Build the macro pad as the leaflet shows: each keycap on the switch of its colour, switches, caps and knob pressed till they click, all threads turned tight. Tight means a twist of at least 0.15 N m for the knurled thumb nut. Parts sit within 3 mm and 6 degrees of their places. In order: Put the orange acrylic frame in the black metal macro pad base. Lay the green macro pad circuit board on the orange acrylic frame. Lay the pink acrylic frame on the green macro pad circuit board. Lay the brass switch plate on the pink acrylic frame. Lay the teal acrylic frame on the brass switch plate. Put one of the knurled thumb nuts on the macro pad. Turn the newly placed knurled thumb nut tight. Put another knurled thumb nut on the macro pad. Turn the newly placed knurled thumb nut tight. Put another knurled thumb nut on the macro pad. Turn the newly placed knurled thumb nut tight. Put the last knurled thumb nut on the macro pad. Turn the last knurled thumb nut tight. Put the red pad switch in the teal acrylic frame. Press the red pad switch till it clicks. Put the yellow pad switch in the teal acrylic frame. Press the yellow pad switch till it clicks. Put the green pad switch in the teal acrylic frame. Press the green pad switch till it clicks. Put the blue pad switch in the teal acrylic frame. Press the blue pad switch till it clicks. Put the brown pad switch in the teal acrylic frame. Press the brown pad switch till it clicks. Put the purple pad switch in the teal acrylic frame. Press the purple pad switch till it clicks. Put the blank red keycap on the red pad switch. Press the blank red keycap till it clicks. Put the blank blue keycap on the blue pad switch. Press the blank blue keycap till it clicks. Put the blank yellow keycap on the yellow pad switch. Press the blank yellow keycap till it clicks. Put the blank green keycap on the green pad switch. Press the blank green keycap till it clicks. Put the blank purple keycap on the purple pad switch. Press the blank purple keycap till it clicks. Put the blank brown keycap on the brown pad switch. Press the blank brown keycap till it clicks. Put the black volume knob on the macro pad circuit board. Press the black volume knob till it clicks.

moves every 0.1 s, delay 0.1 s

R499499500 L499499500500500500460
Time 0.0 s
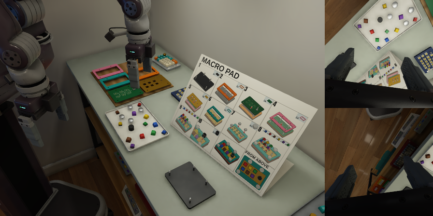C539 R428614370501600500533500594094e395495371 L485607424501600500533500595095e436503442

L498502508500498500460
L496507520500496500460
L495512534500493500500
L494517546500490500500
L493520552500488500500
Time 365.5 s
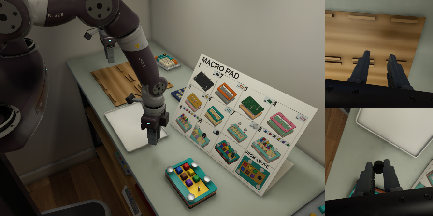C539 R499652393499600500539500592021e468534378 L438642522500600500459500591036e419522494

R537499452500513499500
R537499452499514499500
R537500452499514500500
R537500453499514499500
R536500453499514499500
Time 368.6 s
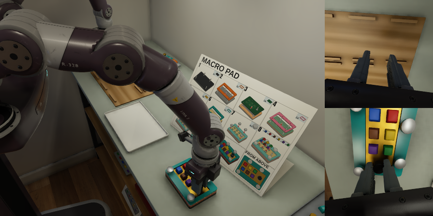C539 R528659355500600500570500571021e482550353 L438641522500600500459500591036e419523494

R499490499
R499489500
R499493500
hold
hold
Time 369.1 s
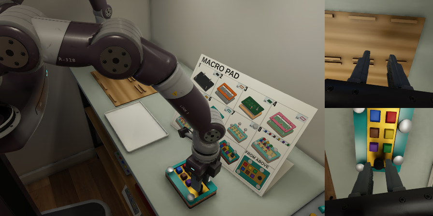C539 R528655355500600500571500571027e481547353 L438641522500600500459500591036e419522494

hold
hold
R499499499500500500473
hold
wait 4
R499501500
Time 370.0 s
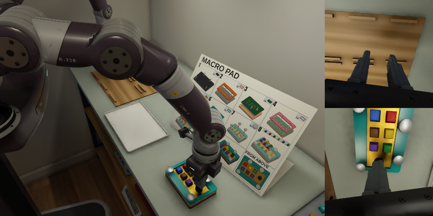C539 R528655355500600500570500571000e481547353 L438641522500600500459500591036e419522494

R499505500
R499508499
R499508499
R499511499
R499513499
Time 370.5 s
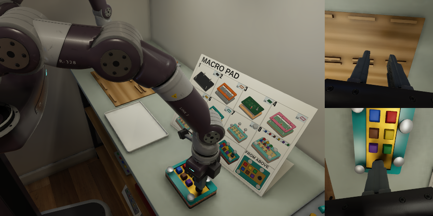C539 R528657356500600500571500571000e482549353 L438641522500600500459500591036e419523494

R499515499
hold
hold
hold
R498503499500500501540
R496492498
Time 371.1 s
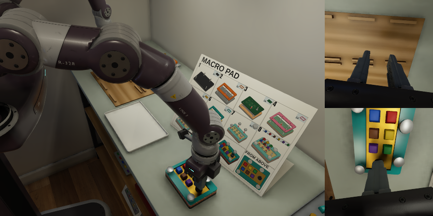C539 R528657356500600500571500571000e482549353 L438641522500600500459500591036e419523494

R486477498
R474465499
R465463498
R465467498
R473477498
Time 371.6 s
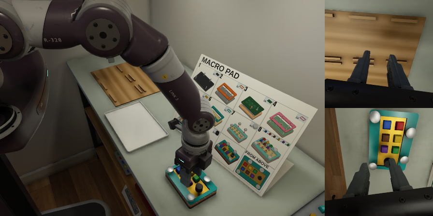C539 R517643355500600500570500571040e474529352 L438641522500600500459500591036e419522494

R482485498
R491493498
R497497499
R498499499
hold
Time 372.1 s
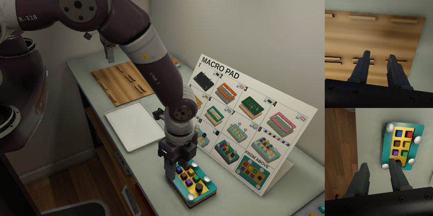C539 R511638355499600500571501571040e470524352 L438641522500600500459500591036e419522494

hold
hold
hold
hold
hold
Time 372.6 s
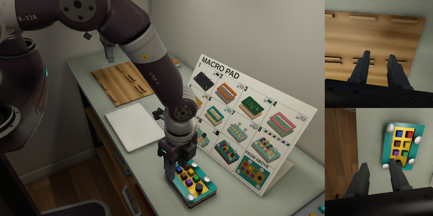C539 R511638355499600500571501571040e470524352 L438641522500600500459500591036e419522494

hold
hold
hold
hold
hold
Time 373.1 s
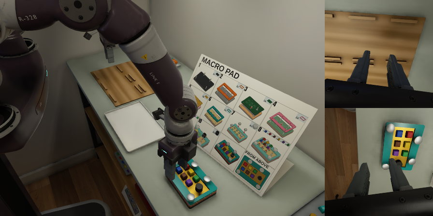C539 R511638355499600500571501571040e470524352 L438641522500600500459500591036e419522494

done
